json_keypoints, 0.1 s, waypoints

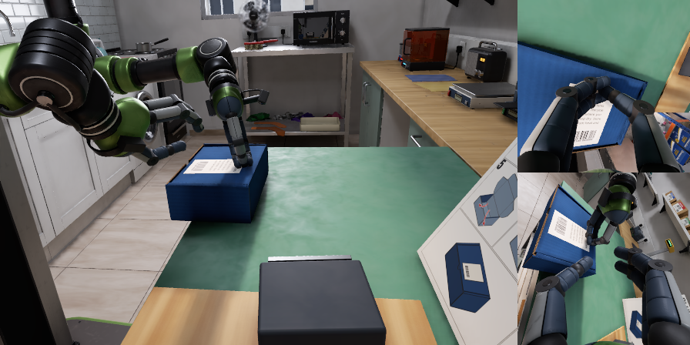R 452 -31 180, 43 84 -33, 57 3 82, 30, tips 0 -24 145, 12 23 147, -12 23 147. L 513 94 89, 28 -30 -91, 26 -89 37, 0, tips 0 1 142, 12 1 144, -12 1 143. Base. Camera 700 -577 351, -21 90 -38, 98 21 -5
{"right": {"points": [400.6, -132.4, 220.1, 437.3, -32.1, 159.8, 466.1, -30.5, 201.0], "thumb": [0.0, -24.3, 145.4], "index": [11.5, 23.0, 146.9], "middle": [-11.5, 23.1, 147.0]}, "left": {"points": [479.4, 129.6, 198.5, 515.2, 85.1, 92.4, 510.0, 103.0, 85.1], "thumb": [0.0, 0.5, 142.2], "index": [11.5, 0.6, 144.5], "middle": [-11.5, 0.7, 142.9]}, "base": [0.0, 0.0, 0.000]}

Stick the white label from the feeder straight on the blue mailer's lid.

{"right": {"points": [401.0, -133.7, 221.0, 438.2, -33.6, 160.7, 466.7, -31.9, 202.2], "thumb": [0.0, -24.3, 146.2], "index": [11.5, 23.5, 146.9], "middle": [-11.5, 23.2, 146.9]}, "left": {"points": [480.0, 122.3, 212.9, 511.1, 80.4, 103.9, 504.0, 107.1, 95.4], "thumb": [0.0, 19.5, 144.2], "index": [11.5, -18.5, 145.5], "middle": [-11.5, -20.5, 146.1]}, "base": [0.0, 0.2, 0.000]}
